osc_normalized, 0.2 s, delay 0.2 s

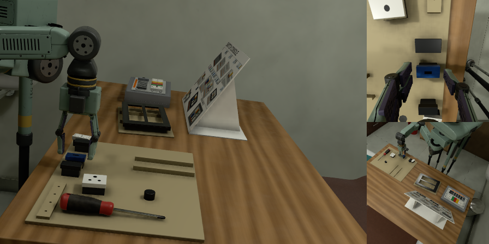R 492 -243 54, 0 0 -100, -96 -29 0, 58. Base. Camera 939 -1144 454, -21 93 -29, 95 26 14

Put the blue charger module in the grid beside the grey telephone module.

[0.000, 0.000, 0.000, 0.000, 0.000, 0.000, 0.03, 0.000, 0.000, 0.000]
